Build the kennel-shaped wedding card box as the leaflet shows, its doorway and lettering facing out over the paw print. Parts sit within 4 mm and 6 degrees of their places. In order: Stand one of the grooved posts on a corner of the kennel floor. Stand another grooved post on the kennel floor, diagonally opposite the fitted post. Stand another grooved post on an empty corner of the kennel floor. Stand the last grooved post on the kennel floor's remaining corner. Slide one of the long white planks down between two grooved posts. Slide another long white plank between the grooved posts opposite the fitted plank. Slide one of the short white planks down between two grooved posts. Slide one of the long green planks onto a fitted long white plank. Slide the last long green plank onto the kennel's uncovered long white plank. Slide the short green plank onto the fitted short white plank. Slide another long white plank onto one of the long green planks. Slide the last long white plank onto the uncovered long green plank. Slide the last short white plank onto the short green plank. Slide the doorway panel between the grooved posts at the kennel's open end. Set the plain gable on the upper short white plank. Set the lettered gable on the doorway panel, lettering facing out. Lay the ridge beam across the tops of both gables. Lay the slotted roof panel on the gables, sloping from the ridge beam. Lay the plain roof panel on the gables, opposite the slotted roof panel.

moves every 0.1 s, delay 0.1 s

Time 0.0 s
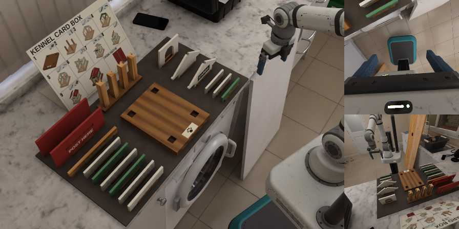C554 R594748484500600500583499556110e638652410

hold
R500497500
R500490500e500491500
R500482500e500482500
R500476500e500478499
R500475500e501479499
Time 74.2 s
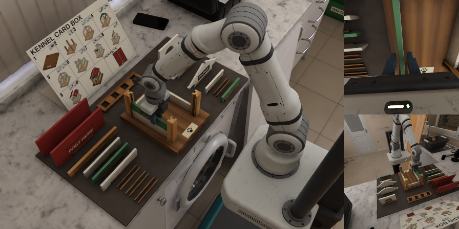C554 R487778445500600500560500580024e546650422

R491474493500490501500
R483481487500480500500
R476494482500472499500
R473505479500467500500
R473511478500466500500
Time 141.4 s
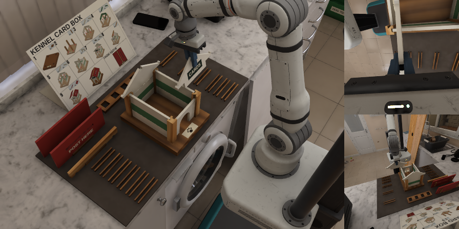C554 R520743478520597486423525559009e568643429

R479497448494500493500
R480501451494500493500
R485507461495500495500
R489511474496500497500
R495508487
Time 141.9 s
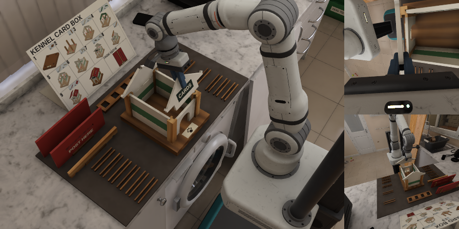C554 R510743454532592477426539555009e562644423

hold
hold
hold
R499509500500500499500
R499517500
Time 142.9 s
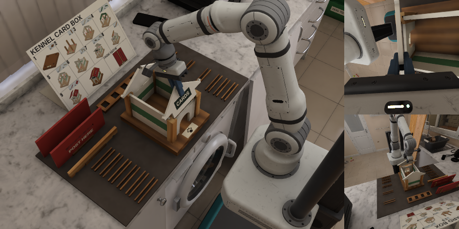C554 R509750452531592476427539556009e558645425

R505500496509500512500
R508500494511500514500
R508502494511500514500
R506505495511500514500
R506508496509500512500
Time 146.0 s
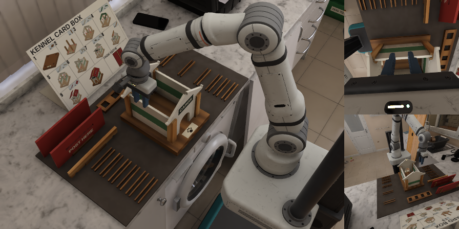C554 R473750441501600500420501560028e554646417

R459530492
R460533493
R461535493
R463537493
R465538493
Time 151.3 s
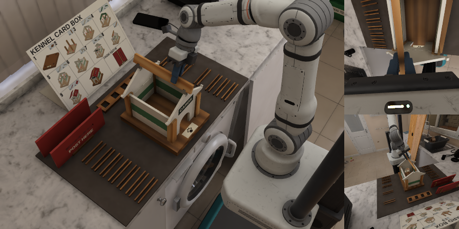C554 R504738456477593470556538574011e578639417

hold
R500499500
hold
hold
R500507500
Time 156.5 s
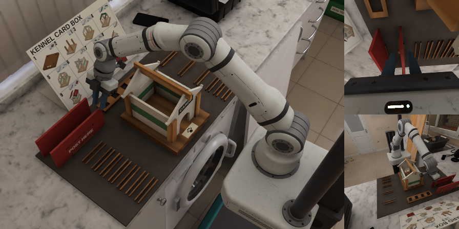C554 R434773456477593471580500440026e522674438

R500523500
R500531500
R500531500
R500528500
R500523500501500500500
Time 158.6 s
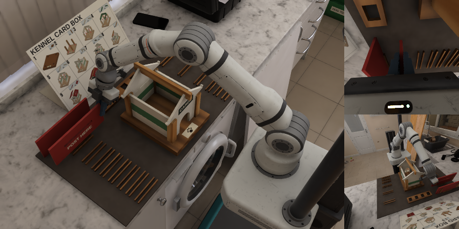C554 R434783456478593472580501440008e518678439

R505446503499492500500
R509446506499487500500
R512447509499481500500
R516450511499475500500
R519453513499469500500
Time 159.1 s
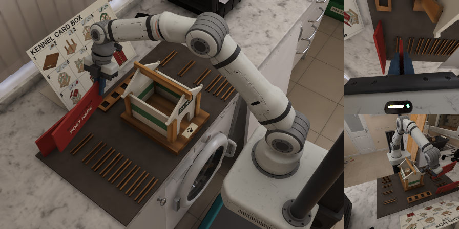C554 R437754459484593468590501457008e526669437

R522459515500466500500
R523465516500465500500
R523471517499464500500
R523476518499464499500
R523480519500464499500
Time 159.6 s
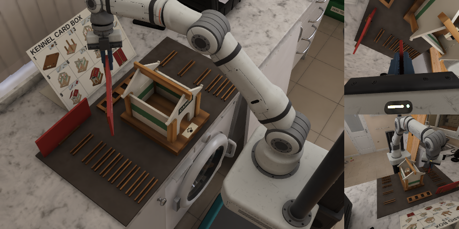C554 R449732467506593464598501519008e526671442

R522483518500464500500
R523486519501466498500
R525489522503470495500
R528492525510479490500
R532493530520490483500
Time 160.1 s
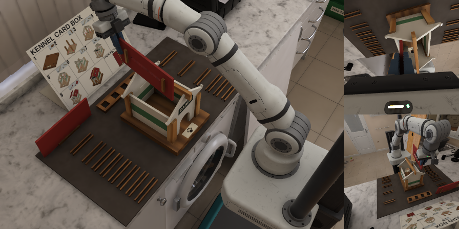C554 R462723478529593478568497573008e525673443

R535497532527498479500
R535503533529501478500
R528512527529501478500
R516524516529501478500
R505536506525501480500
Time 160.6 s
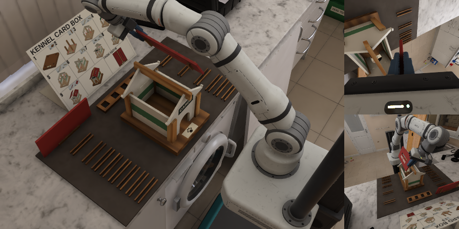C554 R479723494560577520552443563008e526670439

R500545503519500485500
R501544502512500491500
R502536500505500496500
R501523499
R501510500
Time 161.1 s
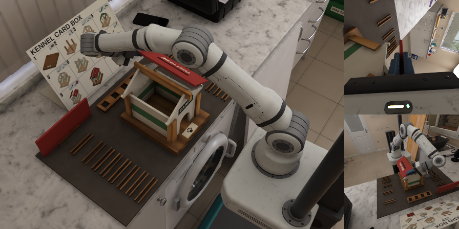C554 R480743496576552540536416541008e516680437

hold
hold
R500499499500500499500
hold
hold
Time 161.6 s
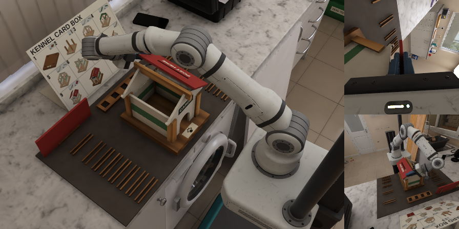C554 R481746496576552540536416541008e516681438

R499503498
R497507497
R497508497500501500500
R499506498
R501503498
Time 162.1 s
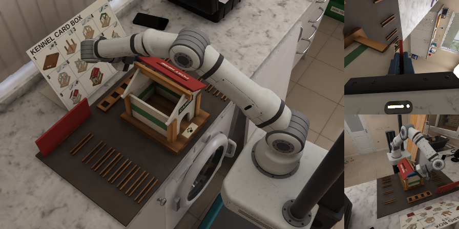C554 R479749495576551540536416540008e514683438

R502502497500499499500
R501503496499499498500
R499505497498499498500
R498506498499498498500
R498505499
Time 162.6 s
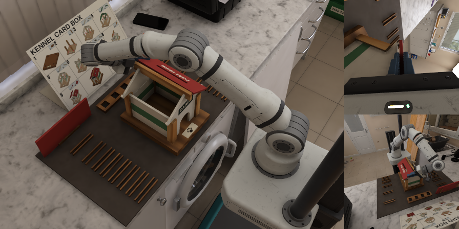C554 R480751494576551540534416542008e514683437

R499503500499500499500
R500502501
R501502501500500500500
hold
hold
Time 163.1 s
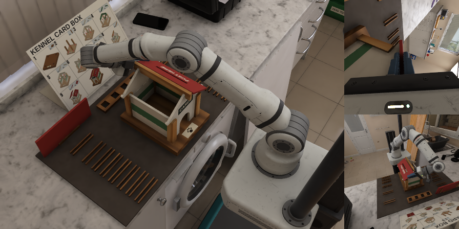C554 R479753494577550540533416543008e513685437

hold
R500501500500500500514
hold
hold
hold
hold
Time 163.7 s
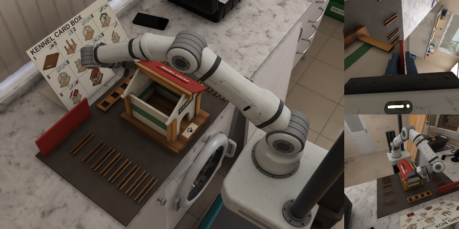C554 R479753494577550540533416543021e513685437

hold
R499499500
R493497501
R486494501
R480492501
R476492499498500501500
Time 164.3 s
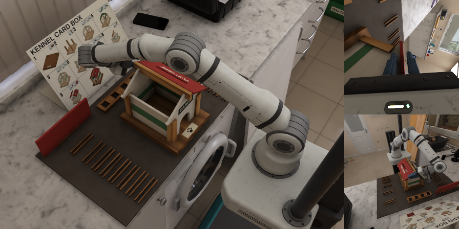C554 R476752494577550540533416543022e511687438

R474500492489500507500
R473509486479501514500
R473512483473502518500
R471514482471502520500
R469514481470501521500
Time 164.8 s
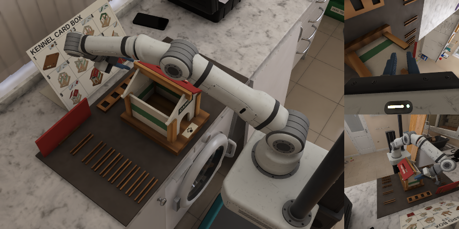C554 R462753489567571522546437562022e507695440

R469513480470502521500
R471510481473509520500
R473508483478517518500
R476507485487526512500
R478506486495533505500
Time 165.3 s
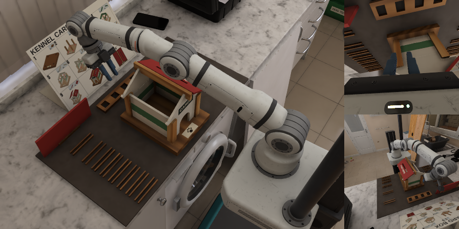C554 R446760479535590475569493572022e508705449

R478507488499536501500
R477507489500537501500
R477507490500537501500
R477507490500537500500
R477508491500537500500
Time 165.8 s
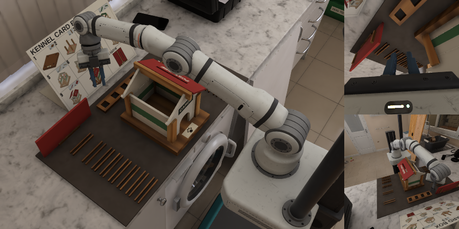C554 R434763472507590458599499516022e510701451

R477508492500537501500
R478508492500536501500
R480510493500534501500
R485513495500525501500
R491514497500515500500
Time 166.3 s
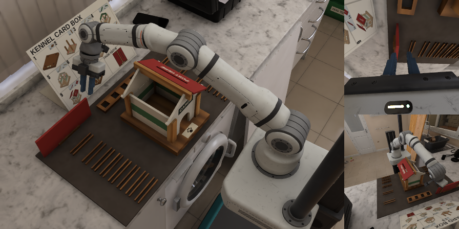C554 R421768468479590462587500451022e513691447

R496510499500507500500
hold
hold
hold
R500511500500500500504
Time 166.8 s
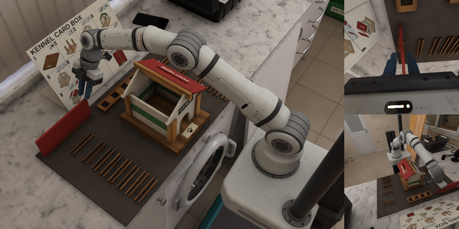C554 R419772467474590465579500439022e513691446

R500522500
R500528500
R500528500
R501526500
R501520500501499500500
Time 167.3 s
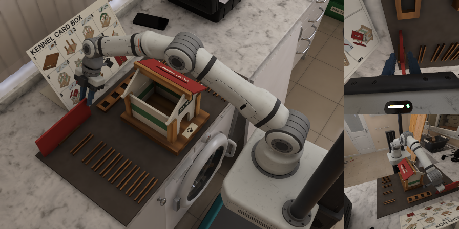C554 R419784467474590465579500439026e511695447

R501511500
hold
R500500500
hold
R500500500500500500474
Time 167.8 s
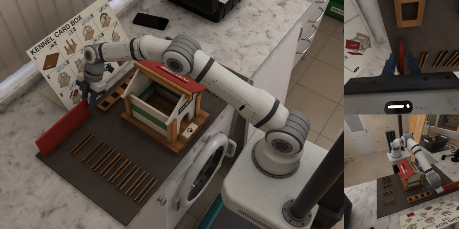C554 R419789467474590466580500440026e510698447

hold
hold
hold
hold
hold
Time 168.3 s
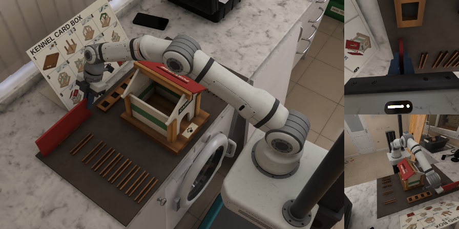C554 R419789467474590466580500440008e510698447

R500497500
R500487500
R500475500
R501463499
R501457499
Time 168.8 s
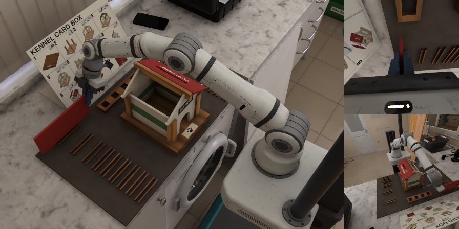C554 R419782467474591466580500440007e511695447

R500461500
R500470500
R500484500
R500494500
hold
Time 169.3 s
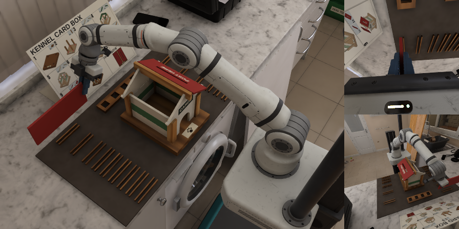C554 R419767467474591466580500440007e514688445

hold
B497500500
B486500500
B473500500
B462500500
B454500500
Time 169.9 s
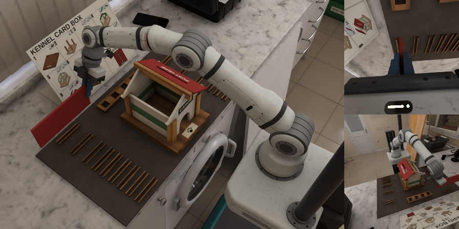C554 R424767464475591466580500440007e519689442

B451500499
B452500499
B458500499
B468500499
B481500499
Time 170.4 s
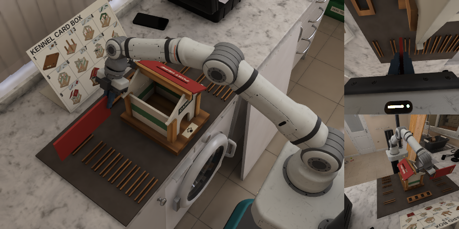C554 R445767450474591466580500440007e539689428

R499501501499500500500
hold
hold
hold
hold
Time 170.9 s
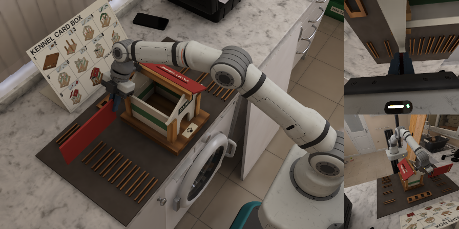C554 R449767448474590466580500440007e544689426

hold
R504487499498503499500 B500500500
R511473497497507497500
R524464494493516493500
R534463490488525489500
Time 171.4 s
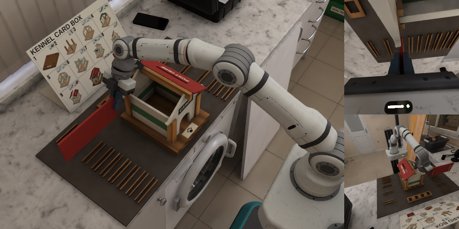C554 R451762447475590465577497436007e546685425

R540465489485529489500
R541467488484530490500
R541470488482530491500
R540472488481530493500
R539475488481530495500
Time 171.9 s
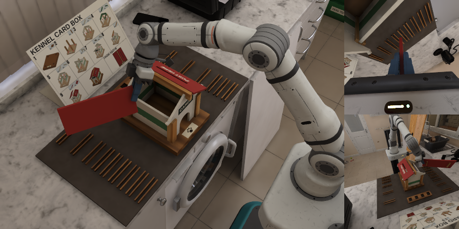C554 R471744442470585456531465411007e564663421

R539477489480530497500
R538480489480530500500
R537484490481530502500
R537490491482530504500
R536499492482529506500
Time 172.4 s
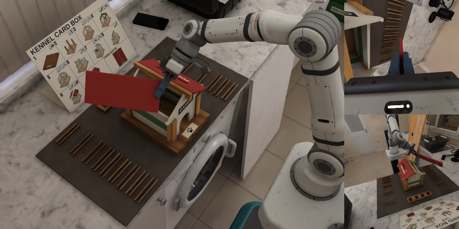C554 R492732436445568452481434427007e588647412

R531516494485525507500
R524530496489520506500
R513533498494512503500
R505527499498504501500
R501516500
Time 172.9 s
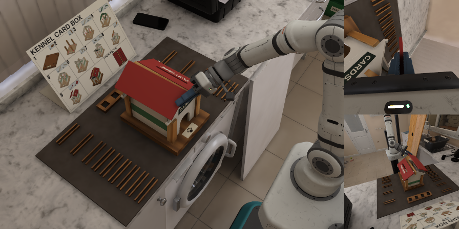C554 R506741433421551466464417458007e598643408

hold
hold
hold
R502502502500500501500
R504505503
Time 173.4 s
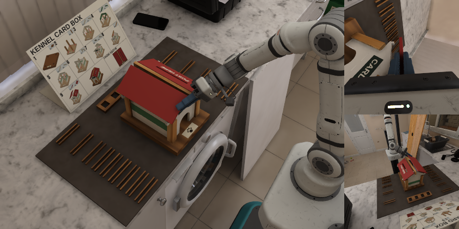C554 R507746433421551466464417458007e596644410

R503506503
R501504502500501500500
R500503502
R499502503500500501500
R500503503501499502500
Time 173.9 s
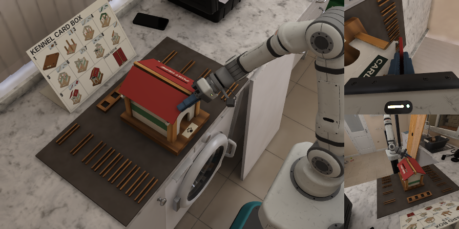C554 R508748434421551466464416459007e595645412

R501505503502498503500
R502505501
R502505500501499501500
R501504499
hold
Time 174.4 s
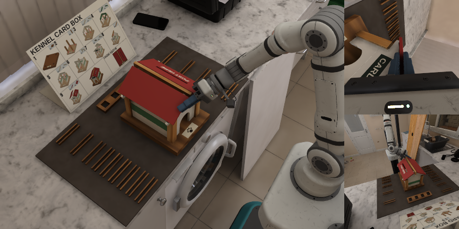C554 R508751435420549465467416457007e593646415

R500501500
hold
hold
hold
R500500499500500500522
hold
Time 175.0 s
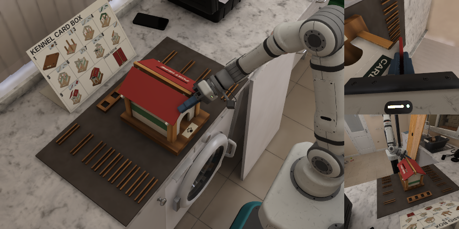C554 R508752435420549466467416457007e592647416

hold
hold
hold
hold
R504499500
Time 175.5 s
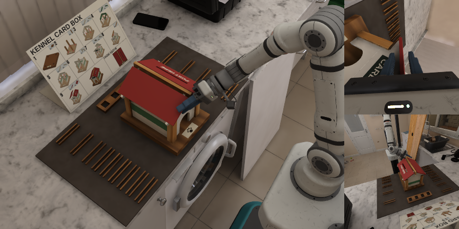C554 R508752435420549466467416456029e592647416

R510496499
R518493499
R523490500
R524484506
R521476516
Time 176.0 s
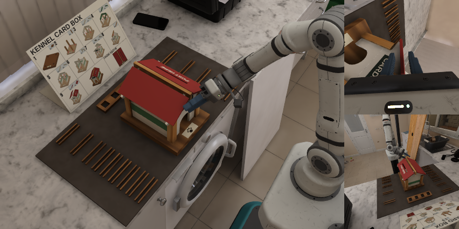C554 R515749435420549466467416457029e598644413

R520470523
R520467527
R520466527
R520466527
R517471523
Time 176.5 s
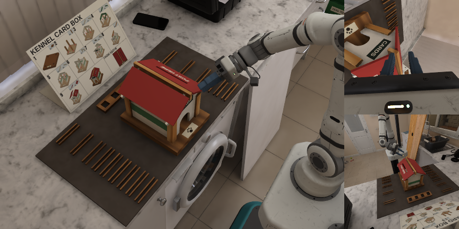C554 R527733447420549466467416456029e608641407

R513478517
R507487511
R503494505
hold
hold
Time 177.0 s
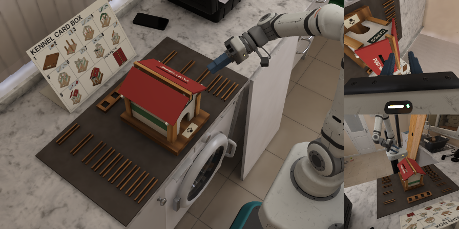C554 R533723455420549466467416457029e612640406

hold
hold
hold
hold
hold
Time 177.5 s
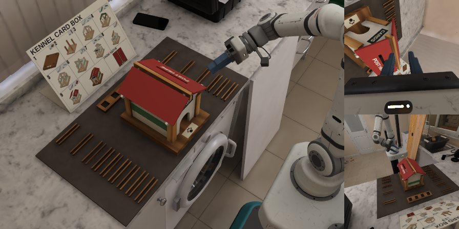C554 R533723455420549466467416457029e612640406

hold
hold
hold
hold
hold
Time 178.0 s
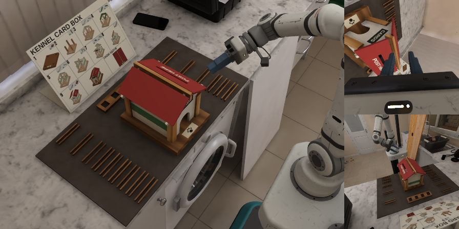C554 R533723455420549466467416457029e612640406

done
